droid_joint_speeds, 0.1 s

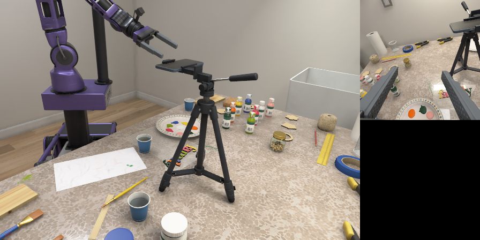R joints -107 -11 -30 141 -128 32 -25, 225 437 353, 55 75 -36, 70 -65 -29, 80. Torso joints 54. Camera 1175 355 506, -90 14 -42, 13 99 5

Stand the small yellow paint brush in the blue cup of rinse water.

[0.49, -0.37, 0.06, -0.02, 0.79, -0.51, -0.99, 0.50, 0.000]
